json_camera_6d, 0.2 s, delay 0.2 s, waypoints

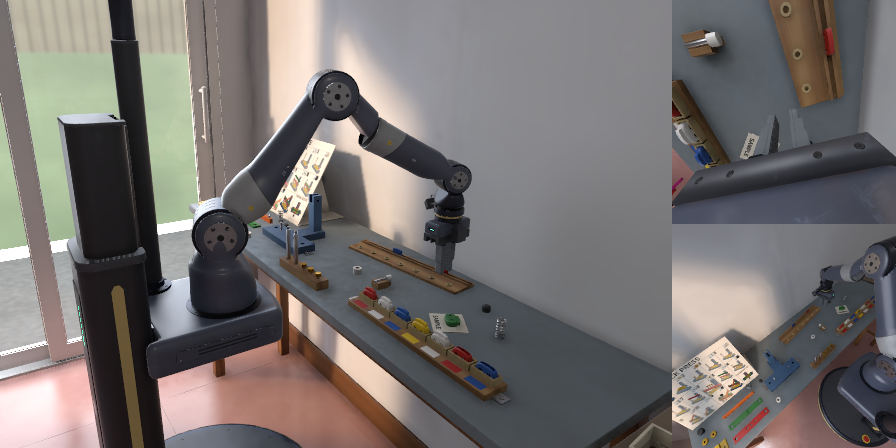R 261 104 1238, -2 95 32, 79 -18 58, 18. Base. Camera 570, 2 -95 -32
{"arm": {"position": [0.261, 0.104, 1.238], "rotation": [-0.612, -0.263, 0.746, 0.791, -0.181, 0.584], "gripper": 0.018}, "base": [0.000, 0.000, 0.000]}

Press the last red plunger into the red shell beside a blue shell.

{"arm": {"position": [0.283, 0.082, 1.336], "rotation": [-0.631, -0.259, 0.732, 0.776, -0.193, 0.600], "gripper": 0.018}, "base": [0.000, 0.000, 0.000]}
